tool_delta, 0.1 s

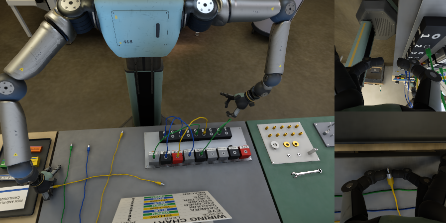R -502 1049 251, 0 100 4, -17 -4 99, 6, tips 0 -15 127, 23 97 134, 0 9 129, -23 96 135. L 383 939 660, -54 84 1, 1 2 -100, 24, tips 0 22 129, 23 -102 129, 0 -20 130, -23 -103 129. Base. Camera 1049, 4 83 56, 100 -5 0

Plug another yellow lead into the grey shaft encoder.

R500500490500500500494t500516491i500494505m500476483r500493505 L500500500500500500499t500500499i500500500m500500500r500500500 B500500500
